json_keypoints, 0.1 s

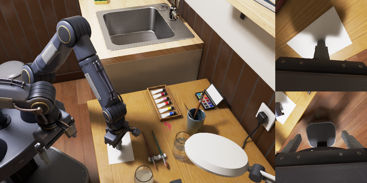R 404 -28 224, 0 0 -100, 0 -100 0, 110. L 474 180 13, 0 0 -100, 0 -100 0, 0. Camera 856 -296 897, -37 63 -68, 86 50 -1
{"right": {"points": [404.0, -28.2, 344.3, 403.8, 36.5, 224.1, 403.9, -93.5, 224.4]}, "left": {"points": [474.2, 179.8, 133.4, 474.3, 170.0, 13.4, 474.3, 190.0, 13.4]}}

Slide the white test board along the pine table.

{"right": {"points": [404.2, -28.3, 344.2, 404.0, 36.5, 224.1, 404.1, -93.5, 224.2]}, "left": {"points": [496.2, 151.3, 127.6, 496.7, 141.0, 7.6, 496.7, 161.0, 7.6]}}
